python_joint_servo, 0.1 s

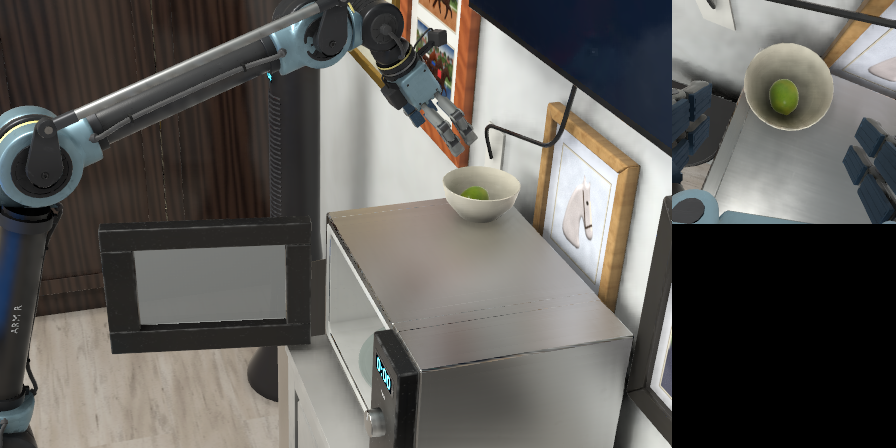R joints -55 14 73 -3 55 3, 718 648 388, 35 46 -82, 80 -60 1, 120. Camera 1304 -817 1073, -42 77 -48, 88 48 2
arm.servo_j([-0.969, 0.251, 1.279, -0.046, 0.953, 0.046])
arm.gripper.move(0.120)

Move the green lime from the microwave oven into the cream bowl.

finish()
